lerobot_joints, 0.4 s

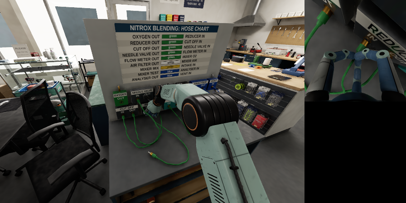R joints 4 31 71 23 45 64, 676 17 63, 41 23 -88, 19 -97 -16, 0, tips 0 -6 135, 8 2 129, -1 9 135. Torso joints 149. Base. Head -17 32. Camera 67 183 562, 81 -25 -52, -30 -95 0
{"j1.pos": 4.2, "j2.pos": 30.8, "j3.pos": 71.3, "j4.pos": 22.9, "j5.pos": 44.6, "j6.pos": 63.7, "grip.pos": 0, "thumb_x.pos": 0.0, "thumb_y.pos": -6.1, "thumb_z.pos": 135.0, "index_x.pos": 7.7, "index_y.pos": 2.1, "index_z.pos": 128.8, "middle_x.pos": -1.0, "middle_y.pos": 9.0, "middle_z.pos": 134.9, "t1.pos": 149.0, "forward.pos": 0.0, "left.pos": 0.0, "turn_left.pos": 0.0, "pan.pos": -17.3, "tilt.pos": 31.7}

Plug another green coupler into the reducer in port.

{"j1.pos": 4.0, "j2.pos": 33.2, "j3.pos": 67.2, "j4.pos": 22.2, "j5.pos": 46.0, "j6.pos": 64.8, "grip.pos": 13, "thumb_x.pos": 0.0, "thumb_y.pos": 15.0, "thumb_z.pos": 115.0, "index_x.pos": -10.2, "index_y.pos": -5.8, "index_z.pos": 112.9, "middle_x.pos": 22.0, "middle_y.pos": -12.9, "middle_z.pos": 104.9, "t1.pos": 149.0, "forward.pos": -0.1, "left.pos": -0.1, "turn_left.pos": 0.0, "pan.pos": -17.3, "tilt.pos": 31.7}
